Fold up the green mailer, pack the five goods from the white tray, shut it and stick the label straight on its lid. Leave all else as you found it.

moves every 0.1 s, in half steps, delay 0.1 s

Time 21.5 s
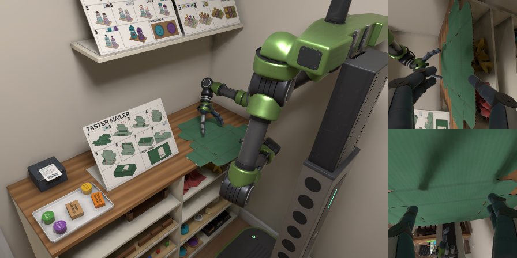C534 R546732606538587467571495570126t500425645i512574647m488574647e605672584 L582729555464534587513594469059t500539645i512463646m488462646e555685439

R498546489493506492500 L502570496512504505500
R498552489493506492500 L487570510512506505500
R500542493 L471542529
R501530497 L457516544
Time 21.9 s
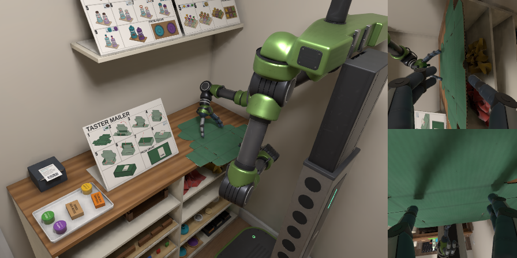C534 R545738605540584464573495569126t500425645i512574647m488574647e603670586 L582736555465529589511596473059t500539645i512463646m488462646e555685439

R503524498 L454500548
R503518498 L464480538
L475456529496500498500
L475420529488500495500
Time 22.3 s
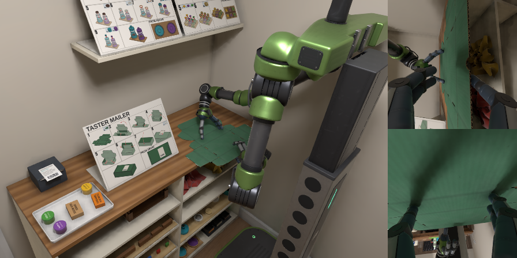C534 R545740604540584463573496568126t500425645i512575646m488574647e601667588 L575737562466528590510596474060t500539645i512463646m488462646e563686438

L469390537482498492500
Rt500500501 L462374546483500494500
R504518500i500498501 L456370552t500498500
L445378560
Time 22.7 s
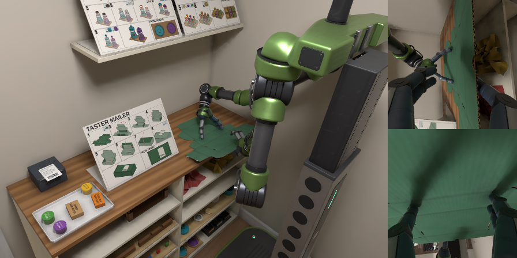C534 R545740604539584463573496568126t500425646i512575646m488574647e601667588 L570721568467537587513593466062t500541645i512463646m488462646e569689442

L433390572t500497500
L422406584t500496500
Rt500500499i500497500 L413424593
L407444602t500496500
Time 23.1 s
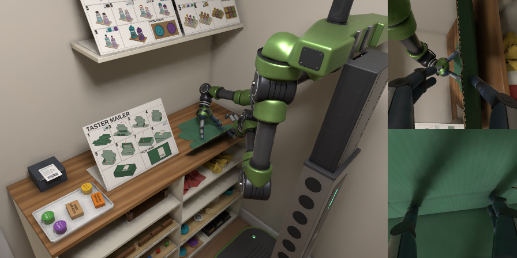C534 R545740604539584462573496568126t500425646i512575646m488574647e601667588 L561705577467538586514592464062t500541645i512463646m488462646e574691453

L403464604t500496500
L404486601t500496500
Ri500496502 L411504593t500496500
L421518582
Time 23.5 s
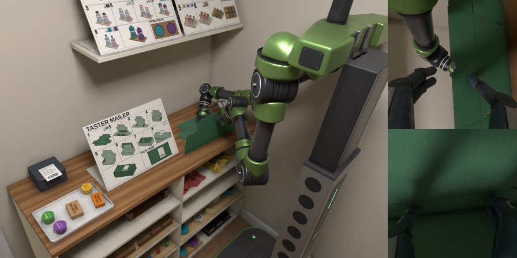C534 R545740604540584463573496568126t500424645i512575645m488574647e601667588 L547698593467538587514593465059t500539646i512463646m488462646e574693472

L433526568
Ri500496503 L455520545
Rt500501501 L481510518t500499500
Ri500495503 L520490479t500501500
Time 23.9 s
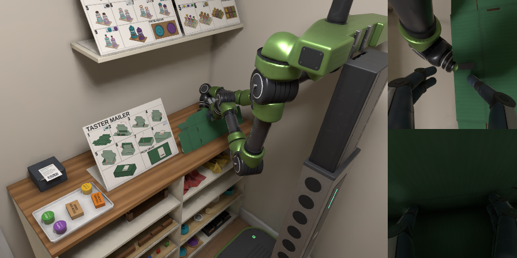C534 R545740604540584463573496568126t500424645i512575646m488574647e601667587 L535701605467538586514593465057t500537645i512463646m488462646e571692484

Rt500501501i500495502 L556476441
L582474414t500502500
L592486401t500502500
L595504397t500502500
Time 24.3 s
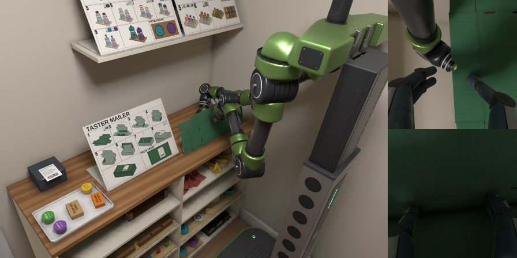C534 R545740605540584463573496568126t500424645i512575647m488574647e601667588 L542699598467538586513593465057t500537645i512463646m488462646e573693478

Ri500495502 L595526397t500502500
L591548402t500502500
R503516498503500501500 L587564407t500496500i500504500m500504500
R508500498509500507500t500502501i500494502 L585570405503500501500t500488500i500512500m500512500
